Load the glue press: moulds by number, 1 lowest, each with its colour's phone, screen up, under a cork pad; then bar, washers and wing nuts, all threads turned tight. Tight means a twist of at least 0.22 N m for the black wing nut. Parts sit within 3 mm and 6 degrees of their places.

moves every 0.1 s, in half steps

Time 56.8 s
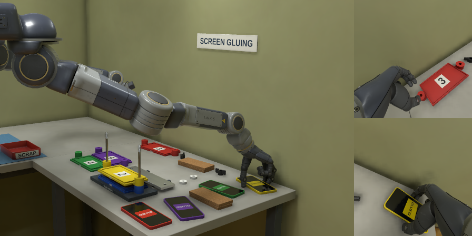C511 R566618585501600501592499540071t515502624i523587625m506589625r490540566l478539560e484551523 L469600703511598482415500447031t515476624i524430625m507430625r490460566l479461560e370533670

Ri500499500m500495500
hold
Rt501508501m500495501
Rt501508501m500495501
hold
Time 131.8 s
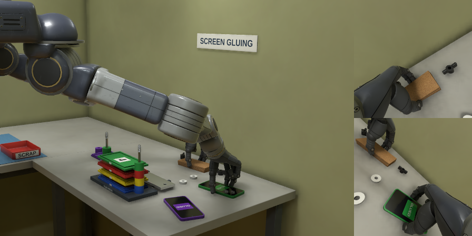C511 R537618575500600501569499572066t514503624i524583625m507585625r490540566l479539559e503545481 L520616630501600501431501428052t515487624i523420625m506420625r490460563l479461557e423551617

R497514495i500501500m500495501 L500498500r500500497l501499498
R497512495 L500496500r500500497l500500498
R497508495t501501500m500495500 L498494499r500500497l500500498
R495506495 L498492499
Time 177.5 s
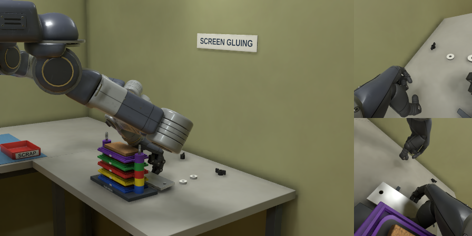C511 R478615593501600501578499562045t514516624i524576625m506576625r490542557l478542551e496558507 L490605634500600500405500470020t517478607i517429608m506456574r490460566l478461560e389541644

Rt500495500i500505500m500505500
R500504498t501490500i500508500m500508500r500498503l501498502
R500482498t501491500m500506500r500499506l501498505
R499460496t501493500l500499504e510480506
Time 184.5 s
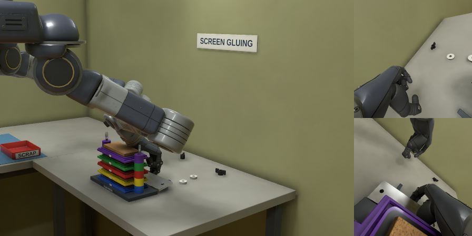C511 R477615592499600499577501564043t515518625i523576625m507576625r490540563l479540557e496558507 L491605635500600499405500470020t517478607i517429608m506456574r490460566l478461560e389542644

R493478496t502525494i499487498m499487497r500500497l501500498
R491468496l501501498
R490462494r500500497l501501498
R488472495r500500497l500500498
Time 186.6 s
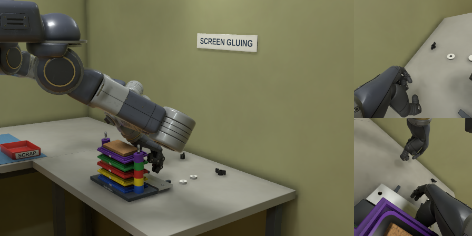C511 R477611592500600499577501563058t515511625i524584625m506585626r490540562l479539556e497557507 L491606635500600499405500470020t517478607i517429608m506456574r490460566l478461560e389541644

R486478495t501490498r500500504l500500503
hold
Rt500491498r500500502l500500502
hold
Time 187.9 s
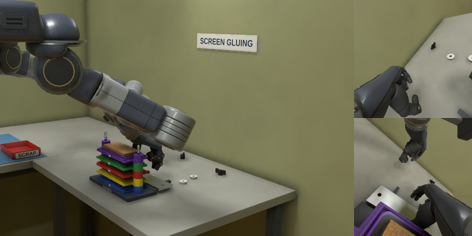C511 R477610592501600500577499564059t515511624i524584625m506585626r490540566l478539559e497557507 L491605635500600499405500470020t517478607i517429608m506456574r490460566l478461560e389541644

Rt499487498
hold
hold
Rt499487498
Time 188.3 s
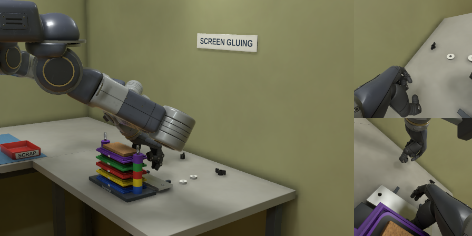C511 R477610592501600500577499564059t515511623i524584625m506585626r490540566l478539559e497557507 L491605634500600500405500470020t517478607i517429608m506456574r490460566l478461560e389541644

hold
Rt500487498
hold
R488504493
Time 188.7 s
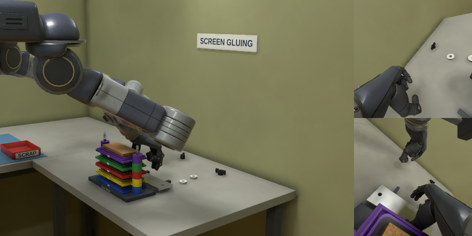C511 R477610592501600500577499564060t515509623i524584625m506585626r490540566l478539559e497557507 L491605634500600500405500470020t517478607i517429608m506456574r490460566l478461560e389541644

R485516489502498501500
R483526488e498508492
R483528490
R486522491t500496501i500495500m500495500
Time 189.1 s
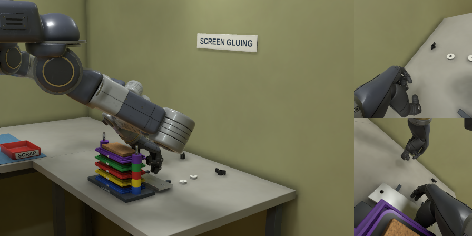C511 R476613591500600501577499564061t514508623i524584625m506585626r490540566l478539559e497558506 L491605634500600500405500470020t517478607i517429608m506456574r490460566l478461560e389541644

R487520491t500499502
Rt501500502i500495500m500495500
Rt501499500i500495500m500494499
Rt501500500i501500500m500499500
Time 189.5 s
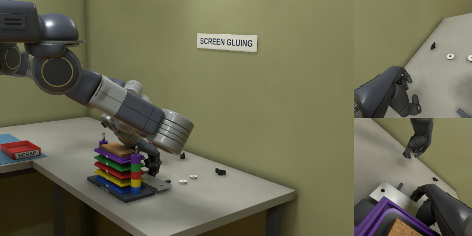C511 R475615591500600501577500564053t514512625i524579625m506580626r490540566l478539559e496559506 L491605634500600500405500470020t517478607i517429608m506456574r490460566l478461560e389542644

R495506497t501501500i500498500m500498499
Rt501510499i499494499m500494498r500500498l501500498
Rt502518498i499489499m499489498r500500497
R497502497t502520498i499488499m499489498l501500497
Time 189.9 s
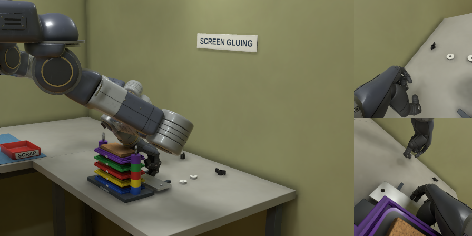C511 R475615591500600501577499564050t514513624i524578625m506578625r490540564l479539558e496559506 L491605634500600500405500470020t517478607i517429608m506456574r490460566l478461560e389542644

R497496497t502523496i499486498m500487497r500500497
R497490497m500487497r500500497l501500498
R498482499t502522495i499486497m500486497l500500498
R500470498i499487498r500500497l500500498
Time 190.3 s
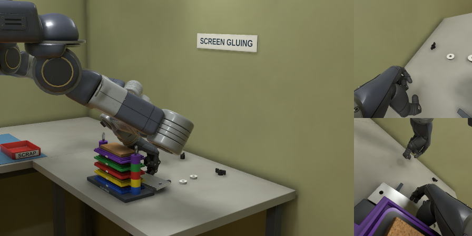C511 R475614591500600501577499564042t515516624i524574625m506574624r491540561l479539555e496559506 L491605634500600500405500470020t517478607i517429608m506456574r490460566l478461560e389542644

R497466497
R495470497i499489498m499489497r500500497l500501498
hold
hold
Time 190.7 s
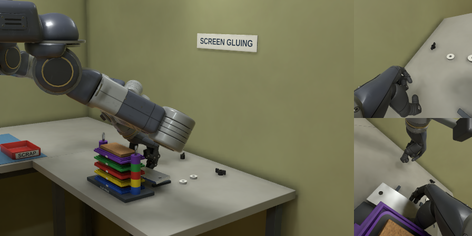C511 R475609591500600501577499564042t514515625i524572625m506573625r491540558l479540553e497557506 L491605634500600500405500470020t517478607i517429608m506456574r490460566l478461560e389541644

Rr499501499l500501498
hold
hold
R500510498t503524495r500501499l500501499e500498502
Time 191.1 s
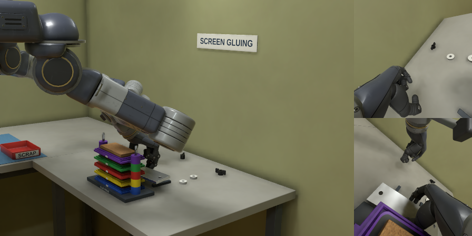C511 R475609591500600501577499564042t514515625i524572625m506573625r490541557l478541551e497557506 L491605634500600500405500470020t517478607i517429608m506456574r490460566l478461560e389541644

R500524498t502518497i499492499m500492498
R500530498t501506500i500497500m500497500
R495530497t500499500i500501500m500501500r500499501l500499501
R497516497t500498500i500502500m500502500
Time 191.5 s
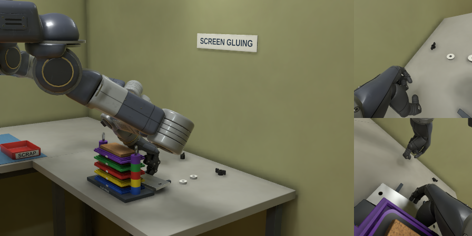C511 R475615591500600501577499564041t515516625i524572626m506572625r490541557l478542551e496559506 L491605634500600500405500470020t517478607i517429608m506456574r490460566l478461560e389542644

Rt500495500i500504500m500504500
R500500498t500491500i500511500m500510500r500500502l501499502
R498496499t500491499i500510500m500510500r500501504l501499504
R497476497t500491499r500500505l500499503
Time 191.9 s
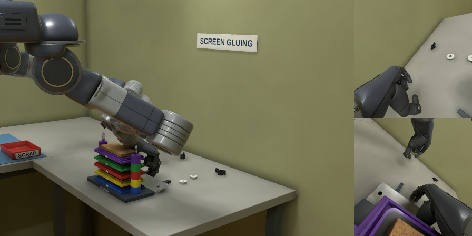C511 R475615591500600501577499564054t515512625i524582626m506581625r490540559l478540553e496559506 L491605634500600500405500470020t517478607i517429608m506456574r490460566l478461560e389542644

R497458497l500499505e509482504
R493466496t500492499e510482506
R493484496r500500502l501500504e503492503
Rr500500502
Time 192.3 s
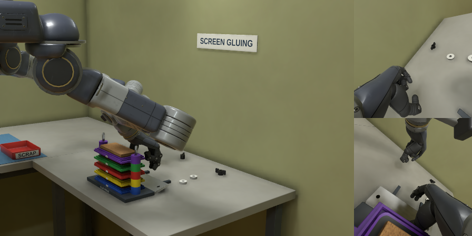C511 R475609591500600501577499564060t515509624i524584626m506584625r490540563l478539558e498556506 L491605634500600500405500470020t517478607i517429608m506456574r490460566l478461560e389542644

Rr500500502
Rr500500502
hold
Rt501493500
R498500499
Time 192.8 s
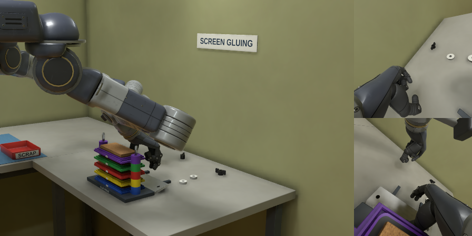C511 R475609591500600501577499564061t515508624i524584626m506584625r490540566l479539560e497556506 L491605634500600500405500470020t517478607i517429608m506456574r490460566l478461560e389541644

R500500500
R500502500500500498500
R500504500
Rt500498500
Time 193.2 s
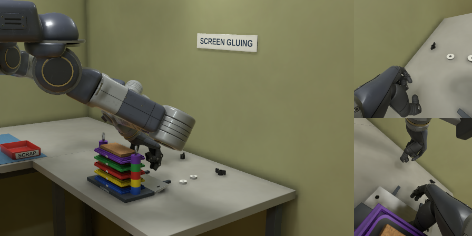C511 R476610591501600501577499564065t515504624i524584626m506584625r490540566l479539560e497556507 L491605634500600500405500470020t517478607i517429608m506456574r490460566l478461560e389541644

R498502499t500499500
R498500499500500500500t500501500
hold
Rt500501500
Rt500502500
R500498500 L498498499t499503500i499496500
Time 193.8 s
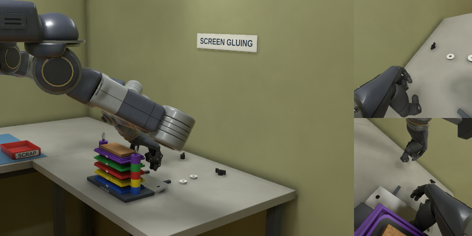C511 R476610591501600501577499564063t515506624i524584626m506584625r490540566l479539560e497557507 L491605634500600500405500470020t517478607i517429608m506456574r490460566l478461560e389541644

R507494504t500503500 L491500496497496497500t498511505i498488507
R516488508t500501500i499502500m500502500 L480500494492492494500t498514511i498485511
R524486507505500503500 L473498492489488490500i499489510
R531484499512500505500i500502500 L469500491487486489500t499505506
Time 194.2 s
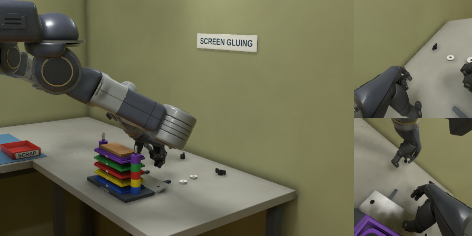C511 R480608593499600503577499564063t515507624i523586626m506586625r490540566l479539560e498556506 L487605633506600494407503463042t515492617i515413619m506456574r490460566l478461560e384544644

R544488477518502508500e511502427 L460502479485484487500
R553492456523502511500e505506394 L451504467485482487500t499501501e439538494
R555494448526502514500e493510378 L441504452482480486500t500501501e428548484
R551498449526502514500e480510381 L435506442482480484500e421560470
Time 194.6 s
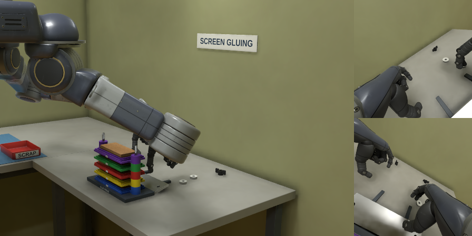C511 R491606585490597520578495563064t515507624i524586626m506586625r490540566l479539560e499557485 L476606625518597483414508450043t514493619i515413620m506456574r490460566l478461560e369553642

R539504447524502513500e472510394 L436510439482480486500e424566459
R523508449521502511500e467508407 L444512446485484489500
R513508462516500506500 L460510462490490492500
R507504478509500504500 L478506477493494496500
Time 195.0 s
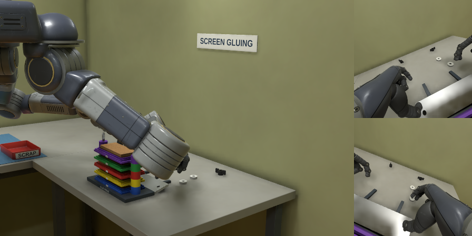C511 R496608576484593534579491561064t515507624i524586626m506586625r490540566l479539560e492559465 L466608615529593476421509440043t514493619i515413620m506456574r490460566l478461560e355566633

R503502489 L489504490
L495502497
R500500500500500500500 L498500499500500500500
hold
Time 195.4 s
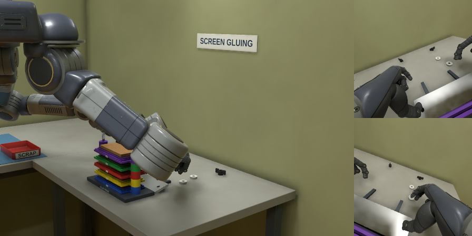C511 R496608576483592535579491561064t515507624i524586626m506586625r490540566l479539560e491559463 L465608614529592475421509439043t514493619i515413620m506456574r490460566l478461560e353567632

R498498499
hold
R498500499 L500500500
R500508498 L500510498
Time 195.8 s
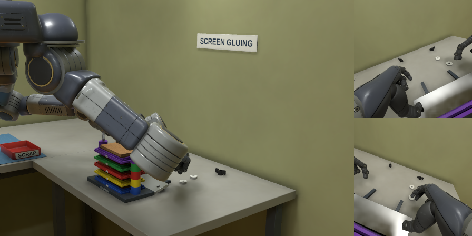C511 R496608576483592535579491561064t515507624i524586626m506586625r490540566l479539560e491559463 L465609614529593475421509439043t514493619i515413620m506456574r490460566l478461560e353567632

R500516498 L499520494
R498522499 L499524494
R498522499 L499524496
R500520498 L498520500
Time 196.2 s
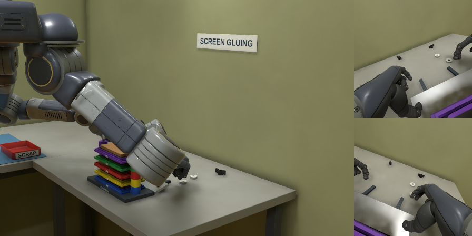C511 R496612576483592535579491561064t515507624i524586626m506586625r490540566l479539560e489561463 L465613613529593475421509439043t514493619i515413620m506456574r490460566l478461560e353570629

R500514498 L498514500
R500508498 L498508500
R500506500 L500504500
R503504503t499500500 L504504501
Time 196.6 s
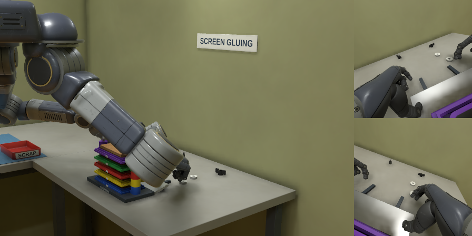C511 R496614576483592535579492561064t516507624i524586626m506586625r490540566l479539560e489562463 L465615613529592475421509439043t515493619i515413620m506456574r490460566l478461560e353570629

R505502505 L507502504
R510500508t499502500 L510502508t501500500
R513500511 L514502509t501499499
R517502512 L517502512t500497499
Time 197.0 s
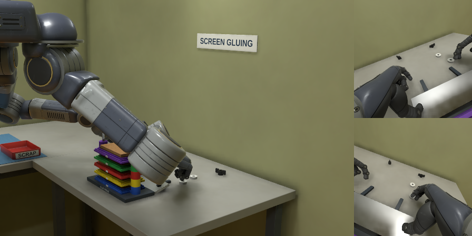C511 R498614577483592534579492561070t515501624i524586626m506586625r490540566l479539560e490561465 L467615615528593475421508440046t515496619i515413620m506456574r490460566l478461560e355569630

R520502514t500508501 L520502514
R523504517t499510501 L523504517e518496508
R523506517t499510501 L523504517t500498500e521494509
R521506518t499510500 L522504515e520496507
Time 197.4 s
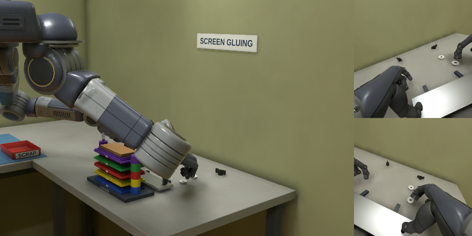C511 R503613581482592534579492561067t516504624i524586626m506586625r490540566l479539560e493559468 L472615618528593475421508440043t515492618i515413620m506456574r490460566l478461560e359567633

R520506516t499510500 L522504513
R518506514t499510500e508498515 L517502512
R513504511t499509500e505498511 L514502509
R508498506 L507496504
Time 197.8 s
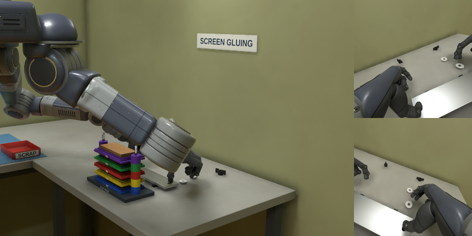C511 R506613583482592534579493561062t515509624i524586626m506586625r490540566l479539560e496557471 L475615621528593475421508440042t515492618i515413620m506456574r490460566l478461560e362566634

R503492503t499508500 L502490500
R500480500t499505500 L500478500t499500501
R500472498t499502500 L500470500
R500478498t500496500 L500478500t500501500
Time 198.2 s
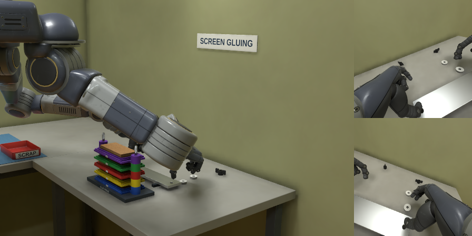C511 R506610583483592534579491561057t514514624i524586626m506586625r490540566l479539560e496556471 L476611621529593475421509439042t514492619i515413620m506456574r490460566l478461560e362565635

Rt501494500
Rt501494500
Rt501496500
hold
hold
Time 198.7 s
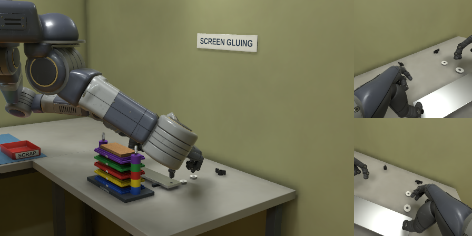C511 R506609584483592535579491561063t515508624i524586626m506586625r490540566l479539560e496556471 L476610621529593475421509439043t515493618i515413620m506456574r490460566l478461560e363565635

R494478499498500499500t500498500i500501500m500502500 L498490499t500498497i500504494
R488456501495500497500 L500482498t501489489i501512488
R469438501490500494500e524464521 L505480503505506505500t501488489i501511489
R449426502486500493500i500501500e529458534 L510484508510512508500t501490492i501509494
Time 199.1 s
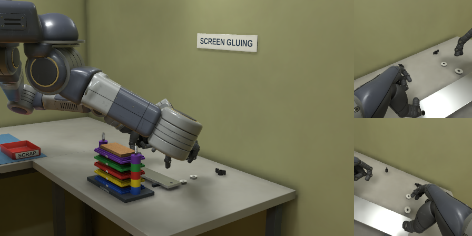C511 R502599584486595530579492561066t515506624i524587626m506588625r490540566l479539560e499551473 L477607622526594477419508442026t516482608i516425608m506456574r490460566l478461560e364562637

R437418503486500493500e530454546 L518490514513514509500t500502501i500498500
R428420501484502494500e529452561 L523496517513514511500t501495498i501506498m500500498r500500498l500499498
R419428495484502492500e525454570 L527496520513514511500t500499499i500502499m501500500r499500500l501500500
R409438491484500492500e519458580 L527496520515514511500t500494496i501507497m500500499r500500499l501500499
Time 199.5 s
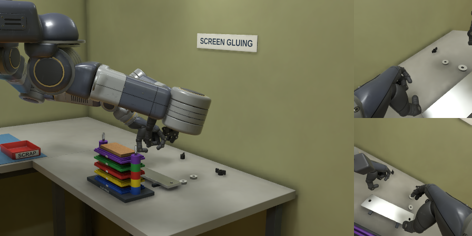C511 R486583583492598519579494561066t515506624i524588626m506588625r490540566l479539560e505541485 L482607626516597484413506452021t516479607i517429607m506456573r490460566l479461559e373554642

R402452485482500492500e512466592 L525494519515514511500t500499499i500500501m500500501r500500501l500500501
R398468479482500494500e503470598 L523494517513514511500i500503500r500500499l500500499
R400484477484500494500 L523494517513514509500i500498501r500500501l500500501
R408496477486500493500 L522494515513512509500e540468503
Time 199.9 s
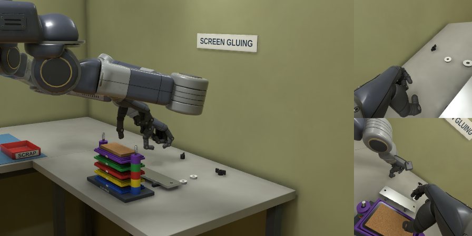C511 R465577578498600507579497561066t515506624i524588626m506588625r490540566l479539560e506535505 L487606631506600493408503462020t516478606i517430607m506456574r490460566l479461559e382546644

R430510482488500495500 L520496514510512508500e537472501
R456522488489500497500e483492556 L517498512510510508500
R480526493493500498500e491486529 L514500509508508506500
R493524498e498488509 L512498505505506505500
